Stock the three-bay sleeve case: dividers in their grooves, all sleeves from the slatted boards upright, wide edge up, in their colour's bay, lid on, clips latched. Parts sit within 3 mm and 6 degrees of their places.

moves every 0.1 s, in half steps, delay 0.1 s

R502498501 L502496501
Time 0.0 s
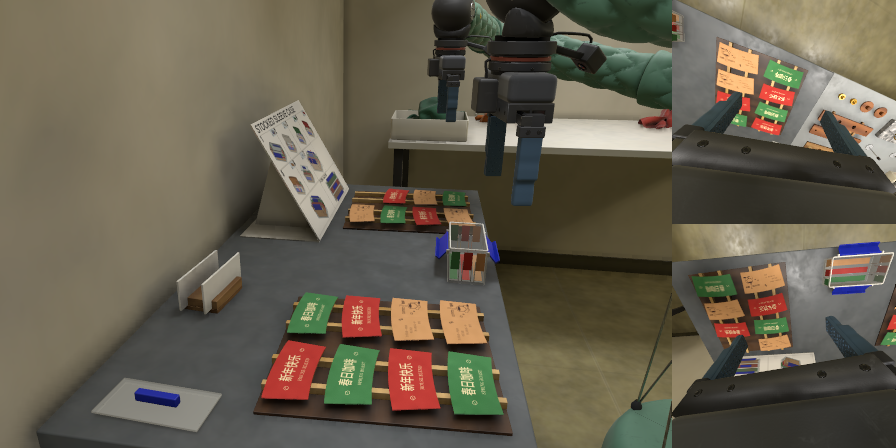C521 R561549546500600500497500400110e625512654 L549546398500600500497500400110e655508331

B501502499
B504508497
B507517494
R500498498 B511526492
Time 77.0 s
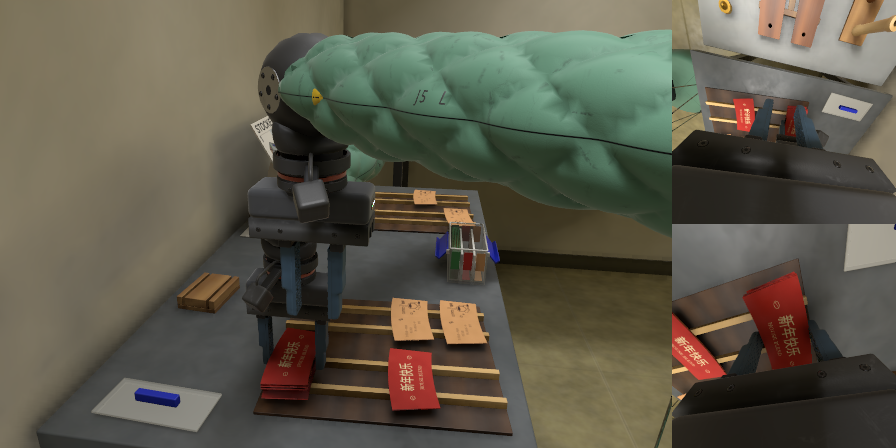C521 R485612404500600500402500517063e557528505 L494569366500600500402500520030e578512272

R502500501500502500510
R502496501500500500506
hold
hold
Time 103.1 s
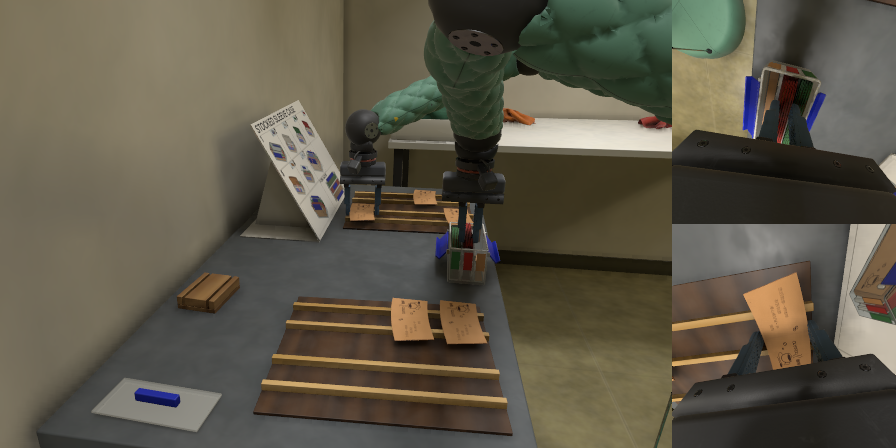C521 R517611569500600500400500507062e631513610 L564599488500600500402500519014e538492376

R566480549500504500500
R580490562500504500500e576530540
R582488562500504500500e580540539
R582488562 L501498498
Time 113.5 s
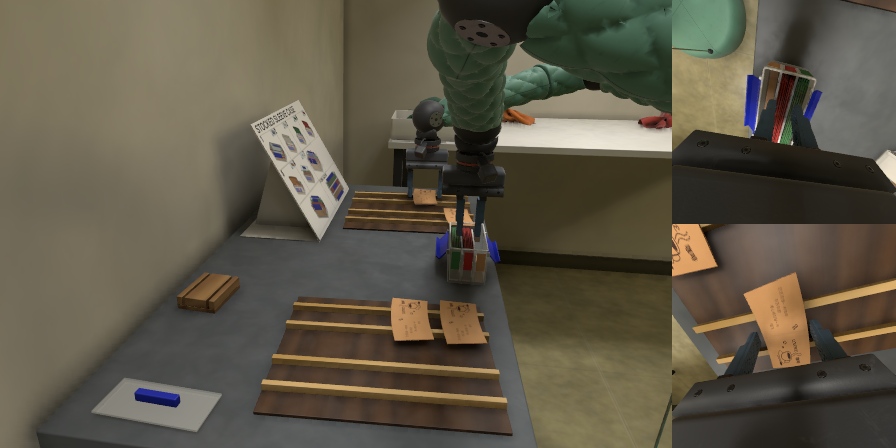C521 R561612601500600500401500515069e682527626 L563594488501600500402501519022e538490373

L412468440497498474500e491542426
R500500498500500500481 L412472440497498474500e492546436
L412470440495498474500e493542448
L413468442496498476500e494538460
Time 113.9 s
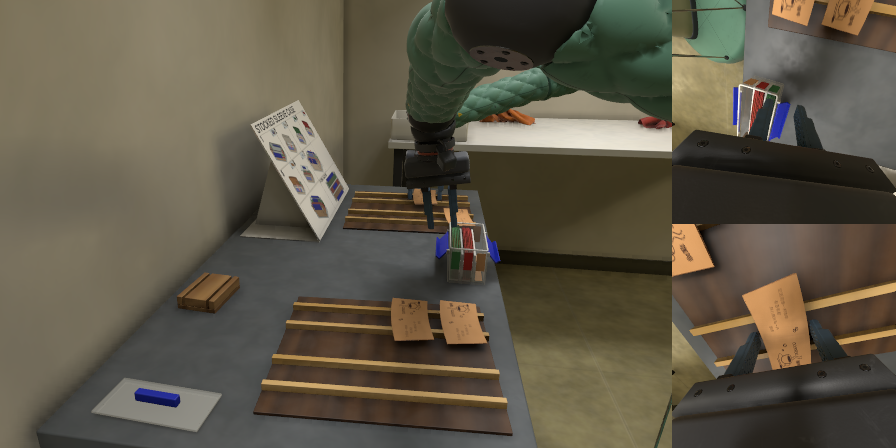C521 R561614601500600500401500515066e682527626 L544587476520598498404520517030e537497354

R504496499 L415468441496496476500e494538469
L413468442495496474500e494538477
L413468442497498474500e493536487
R501492498 L415470441498498476500e493530496
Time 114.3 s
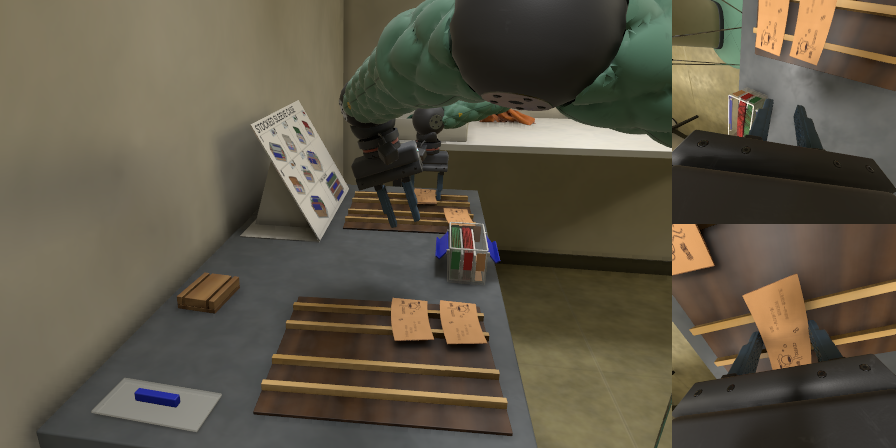C521 R561614601500600500401500515063e682527626 L525580465538593495409538514030e537503346

R505476488 L412468440496498476500e491530504
R511458472500498502500 L412468440495498474500e489530515
R524460440 L413468442495498474500e488532524
R537476412500496500500 L415468443496498476500e487530530
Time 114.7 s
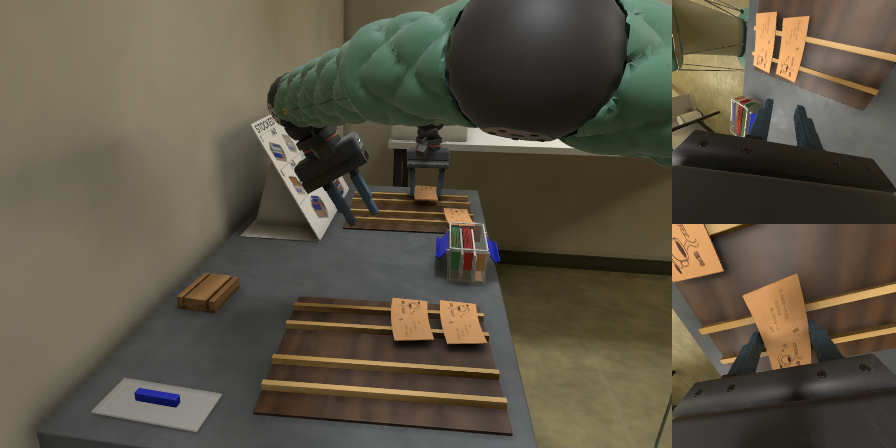C521 R562609598499600500401499514062e684527626 L506574453554584494417555512030e536507346

R542484396500494498500 L432472453497498480500e488524534
R543484394500494498500 L452480465498498486500
R543484394500494500500 L475488482498500492500
R541486401500494500500 L492494494
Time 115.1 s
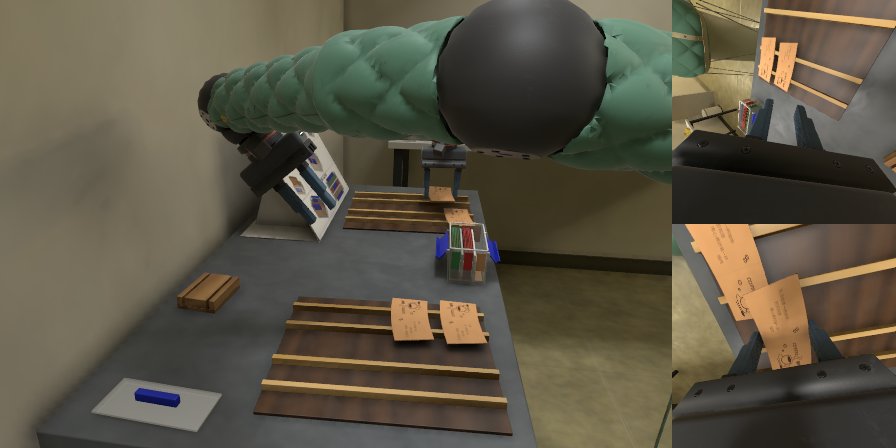C521 R569606579500600500401500511063e685527626 L494570445564576493424565510030e535510348

R533498421
R522508449498498499500
R510510475 L501498498
R504506491
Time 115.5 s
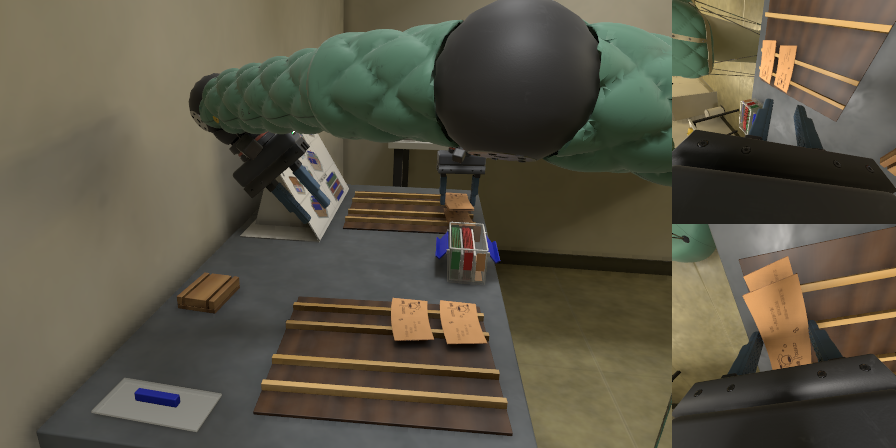C521 R575606563500600500400500508062e683527626 L492569445565575493425566510030e535510349

hold
hold
R501496498
hold
R501498496
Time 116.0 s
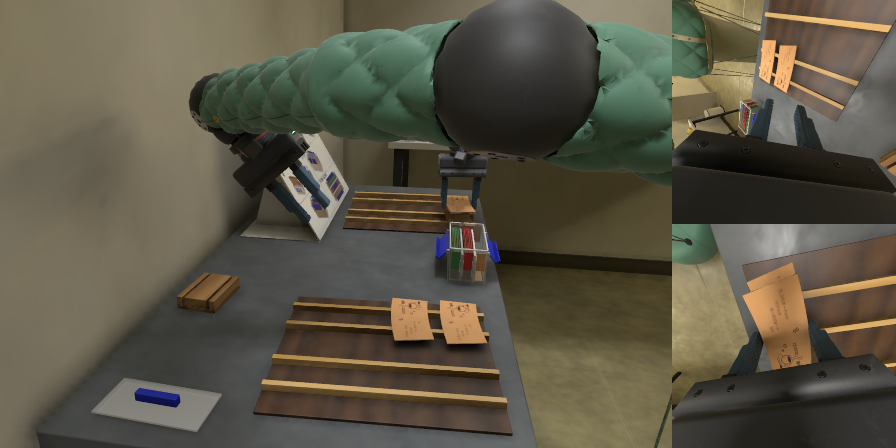C521 R576607562500600500400500508062e682527626 L492569445565576493425565509030e535510349

R502508491
R500516485502498501500e472492497
R498520486e468492496
R499518490e474496496
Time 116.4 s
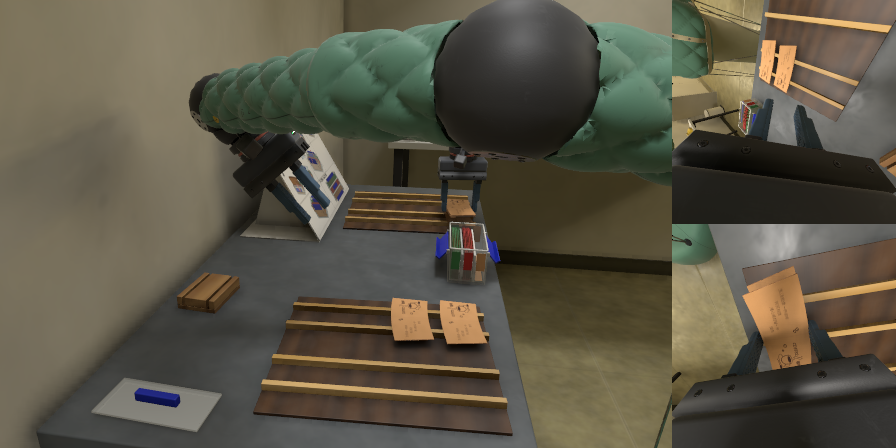C521 R576610560500600500400500507062e680526626 L492570445565576493425565509030e535510349

R501510496
R501502498500500500510
R501498498500500500506
hold
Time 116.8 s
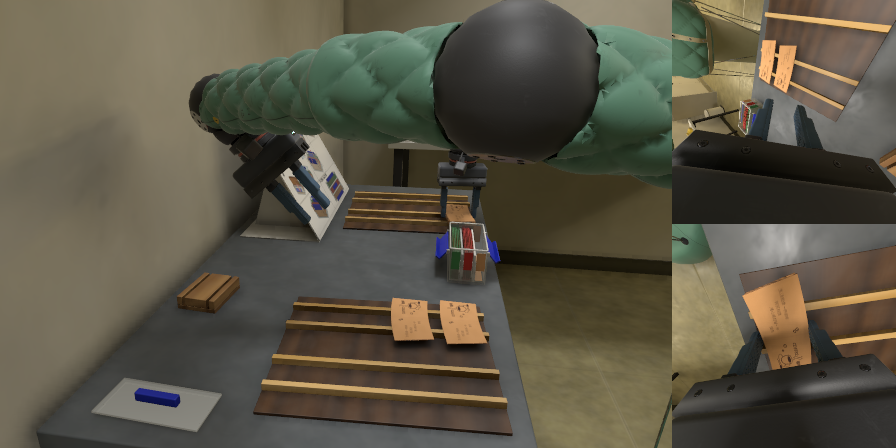C521 R575612560500600501400500507063e679526625 L492569445565576493425565509030e535510349

hold
hold
R502502500
R502508500
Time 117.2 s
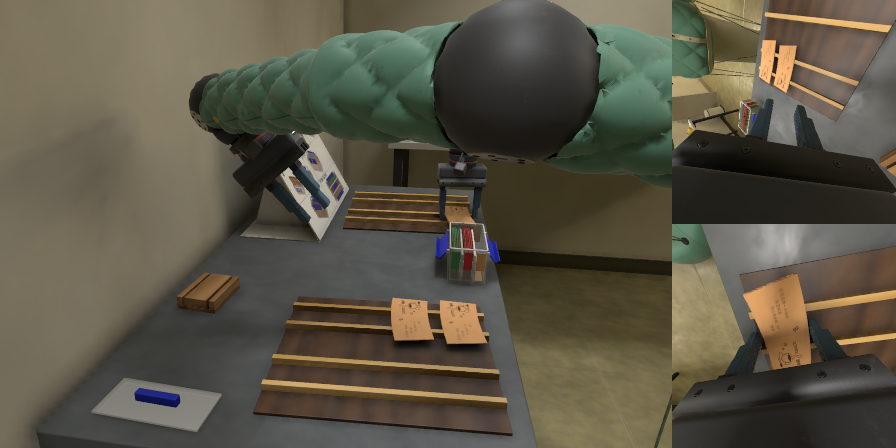C521 R575612560500600501400500507069e679526625 L492570445565576493425565509030e535510349

hold
hold
hold
R501496498500500500482
hold
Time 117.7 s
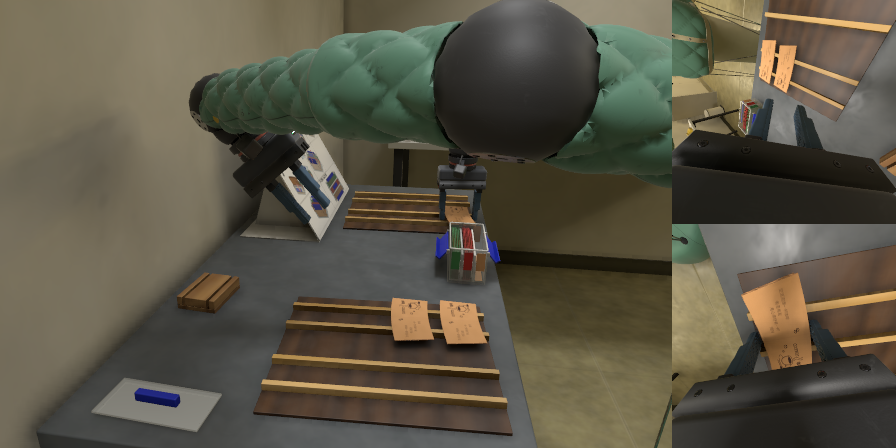C521 R575614560500600501400500507068e679527625 L492570445565576493425565509030e535510349

hold
hold
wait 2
R500484494
R498462486
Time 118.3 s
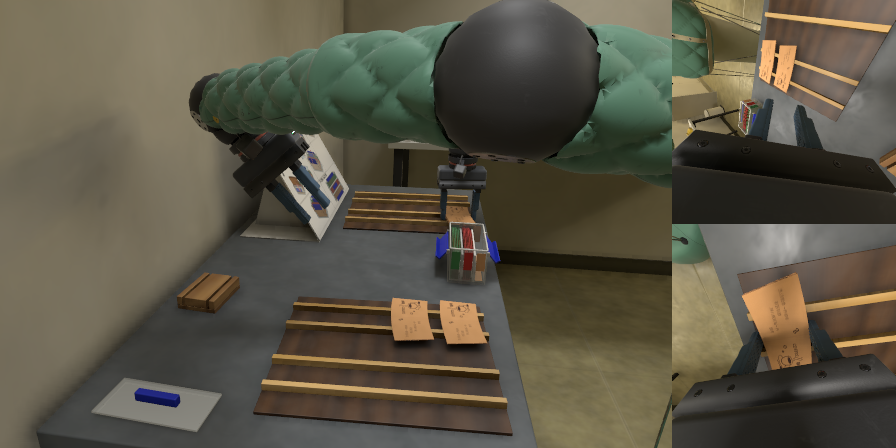C521 R575614560500600500400500507063e679527625 L492570445565576493425565509030e535510349

R495448464
R491446432e442468490
R485448409e417456482
R483450401e407454476
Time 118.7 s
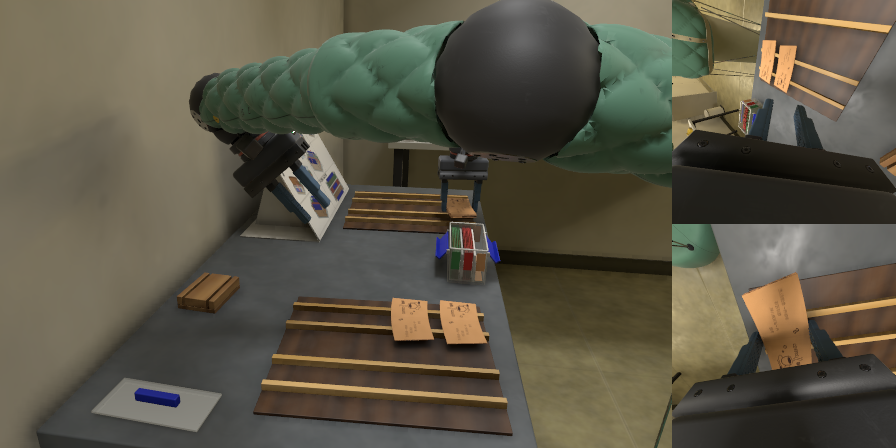C521 R574605553500600500400500507063e674523625 L492569445565576493425565509030e535510349

R483452401498502500500e411460473
R484454397e402458465
R485462394e399460462
R484468397500500500500e395464455
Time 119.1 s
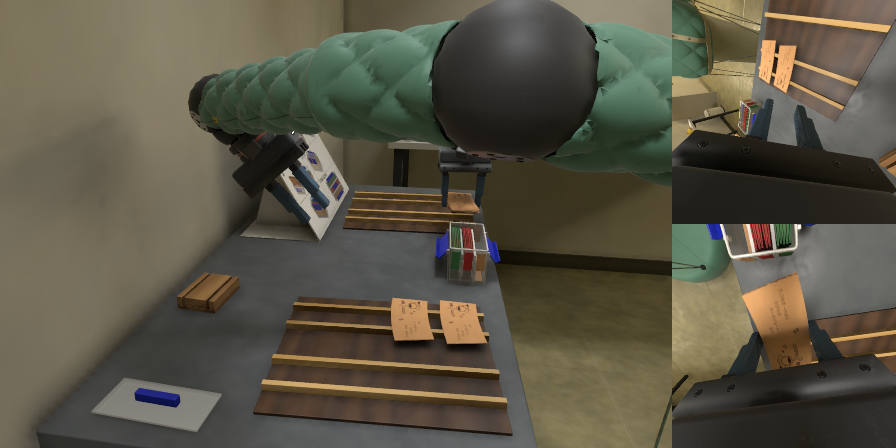C521 R570596532500600500400500508063e657513620 L492570445565576493425566509030e535510349

R481476395e394468451
R481482393e393470445
R482488391e391474437
R482492391500502500500e392478433
